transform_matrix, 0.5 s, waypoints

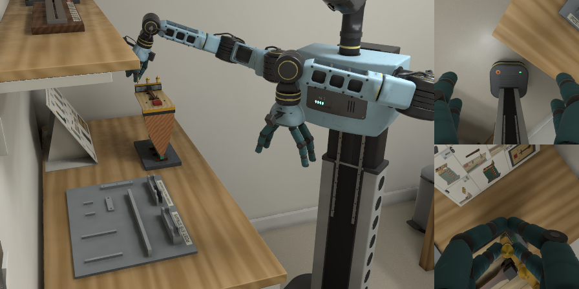R 208 -801 306, 14 -39 -91, -93 -36 1, 0, tips 18 -6 131, 19 7 131, -19 14 131, -19 -12 132. L 474 29 311, 0 0 -100, 0 -100 0, 112, tips 19 66 131, 19 -66 131, -19 -66 131, -19 66 131. Base. Camera 1430 554 822, -72 -56 -41, -61 79 -1
right matrix: 0.335 -0.932 0.137 0.208 -0.849 -0.361 -0.386 -0.801 0.410 0.013 -0.912 0.306; gripper: 0.000; thumb: 0.018 -0.006 0.131; index: 0.019 0.007 0.131; middle: -0.019 0.014 0.131; ring: -0.019 -0.012 0.132
left matrix: 1.000 0.000 -0.002 0.474 0.000 -1.000 0.002 0.029 -0.002 -0.002 -1.000 0.311; gripper: 0.112; thumb: 0.019 0.066 0.131; index: 0.019 -0.066 0.131; middle: -0.019 -0.066 0.131; ring: -0.019 0.066 0.131
base: 0.000 0.000 0.000

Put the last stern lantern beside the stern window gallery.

right matrix: 0.335 -0.932 0.137 0.208 -0.849 -0.361 -0.386 -0.800 0.410 0.013 -0.912 0.295; thumb: 0.018 -0.004 0.130; index: 0.019 0.004 0.129; middle: -0.019 0.007 0.129; ring: -0.019 -0.005 0.129
